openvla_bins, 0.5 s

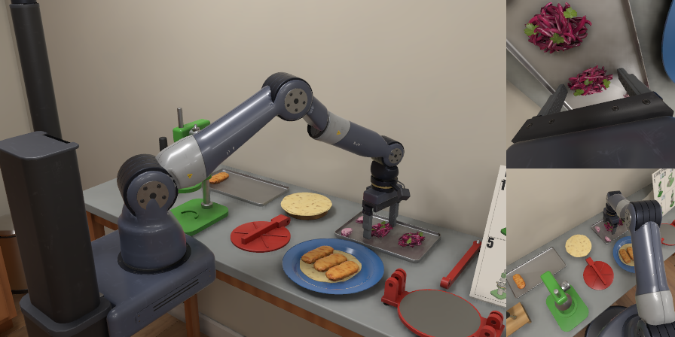R 349 163 1376, 2 93 37, -78 25 -58, 98. Base. Camera 690, -2 -93 -37

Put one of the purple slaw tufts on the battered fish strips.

128 128 128 128 128 129 206 128 128 128
